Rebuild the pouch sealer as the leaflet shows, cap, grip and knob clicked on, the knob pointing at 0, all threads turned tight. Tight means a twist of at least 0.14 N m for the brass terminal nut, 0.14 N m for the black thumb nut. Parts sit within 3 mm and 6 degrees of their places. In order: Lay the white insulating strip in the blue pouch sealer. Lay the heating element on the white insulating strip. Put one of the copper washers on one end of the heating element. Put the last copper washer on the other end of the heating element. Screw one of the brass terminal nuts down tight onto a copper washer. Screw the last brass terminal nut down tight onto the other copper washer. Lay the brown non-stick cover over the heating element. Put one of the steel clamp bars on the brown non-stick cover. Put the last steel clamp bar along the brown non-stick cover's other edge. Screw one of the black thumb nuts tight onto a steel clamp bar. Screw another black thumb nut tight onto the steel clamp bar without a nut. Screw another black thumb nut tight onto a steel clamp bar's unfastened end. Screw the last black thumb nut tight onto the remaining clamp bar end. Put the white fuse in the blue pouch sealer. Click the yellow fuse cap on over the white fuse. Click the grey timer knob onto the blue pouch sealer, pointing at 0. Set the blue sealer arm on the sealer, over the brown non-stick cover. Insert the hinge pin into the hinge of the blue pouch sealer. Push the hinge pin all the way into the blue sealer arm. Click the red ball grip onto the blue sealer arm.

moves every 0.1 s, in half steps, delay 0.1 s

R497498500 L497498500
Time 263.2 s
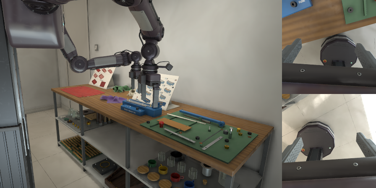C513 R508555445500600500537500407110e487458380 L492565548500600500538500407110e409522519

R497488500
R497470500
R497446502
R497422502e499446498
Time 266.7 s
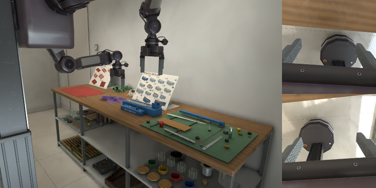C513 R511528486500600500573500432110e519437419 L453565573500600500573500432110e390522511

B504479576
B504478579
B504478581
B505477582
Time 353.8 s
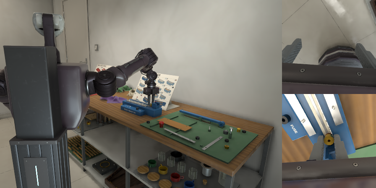C513 R519599585501600500596499529020e508511512 L349649577500600500600500506110e350605490

R496502498501608502500e495500506
R496502498501606502500
R496502498500606500500e496506505
R496502498500600500500
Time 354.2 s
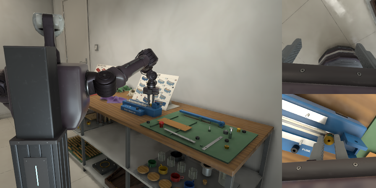C513 R519599585501600500582499443020e508511512 L349649577500600500600500506110e350605490

R496502498501562502500
R496502498501522502500
hold
R496502498500502500500
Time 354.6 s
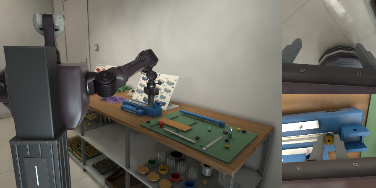C513 R518599585500600500570500429020e508512512 L349649577500600500600500506110e350605490

hold
hold
R496502498500500500510
R498502497500500500506
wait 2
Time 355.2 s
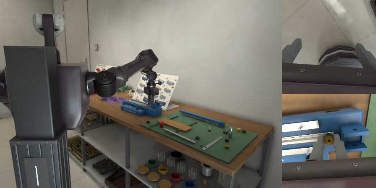C513 R518600585500600500570500428025e508512512 L349649577500600500600500506110e350605490

hold
R499496498
R499496498502492499500
R498496497500456500500
